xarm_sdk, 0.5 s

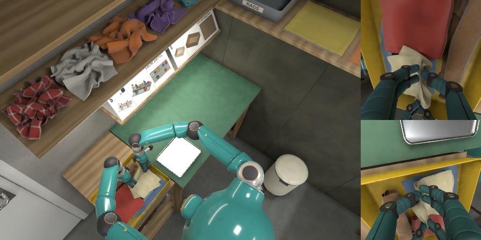R 512 -49 69, -23 14 -96, -97 9 25, 0, tips 0 -7 143, 12 5 145, -12 8 146. L 512 58 71, -23 -9 -97, 97 -2 -23, 1, tips 0 9 144, 12 -10 146, -12 -9 145. Base. Camera 67 224 1422, 30 -41 -86, -79 -62 1
right.set_servo_cartesian([511.8, -48.9, 69.0, 165.7, 6.8, -97.1])
right.set_gripper_position(0)
right.move_thumb(0.0, -6.6, 143.3)
right.move_index(11.5, 4.5, 144.5)
right.move_middle(-11.5, 8.2, 145.9)
left.set_servo_cartesian([511.6, 57.7, 71.2, -166.5, 5.0, 90.2])
left.set_gripper_position(5)
left.move_thumb(0.0, 8.5, 143.9)
left.move_index(11.5, -10.0, 146.0)
left.move_middle(-11.5, -8.8, 145.3)
base.move(0.0, 0.0, 0.0)

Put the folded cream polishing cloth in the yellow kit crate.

right.set_servo_cartesian([517.6, -49.9, 58.0, 168.5, 7.1, -96.7])
right.move_thumb(0.0, 7.1, 136.2)
right.move_index(11.5, -4.4, 140.0)
right.move_middle(-11.5, -3.9, 140.3)
left.set_servo_cartesian([516.9, 56.8, 59.7, -169.4, 5.2, 90.0])
left.set_gripper_position(0)
left.move_thumb(0.0, -6.4, 136.5)
left.move_index(11.5, 3.7, 140.0)
left.move_middle(-11.5, 3.1, 140.0)
base.move(0.0, -0.1, 0.0)
